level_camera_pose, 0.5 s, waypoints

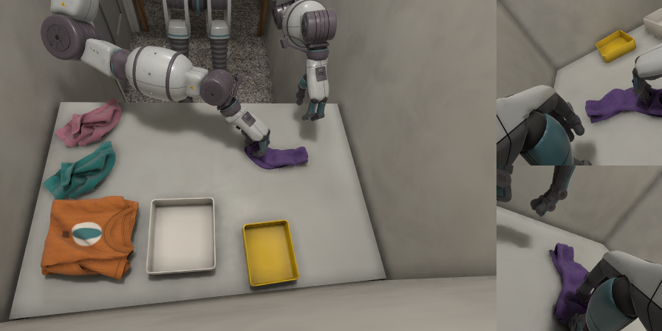R 128 797 442, 16 98 -13, 79 -20 -58, 8, tips 21 43 153, 30 74 154, 6 69 155. L 285 708 556, 0 100 0, -35 0 94, 42, tips 21 -27 153, 30 -89 155, 6 -89 155. Base. Camera 822, 12 90 42, 99 -13 0
R532699361516598487579480442008t500500500i500500500m500500500 L571677389500600500465500594042t500500500i500500500m500500500 B500500500

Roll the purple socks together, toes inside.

R533700360517598486579478442000t500504500i500492501m500491500
